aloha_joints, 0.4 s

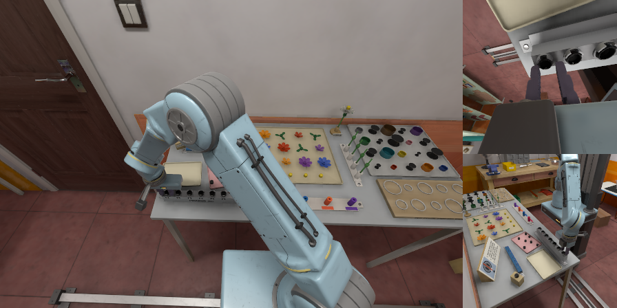R joints -47 44 11 101 -24 42 56, 361 431 60, 0 0 -100, -1 -100 0, 23. Torso joints 495. Base. Camera 16 186 697, 63 1 -77, 2 -100 0
[-0.825, 0.768, 0.197, 1.767, -0.427, 0.731, 0.985, 0.32, 0.495, 0.000, 0.000, 0.000]

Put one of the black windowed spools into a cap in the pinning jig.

[-0.740, 0.714, 0.241, 1.835, -0.463, 0.725, 0.830, 0.25, 0.495, 0.000, 0.000, 0.000]
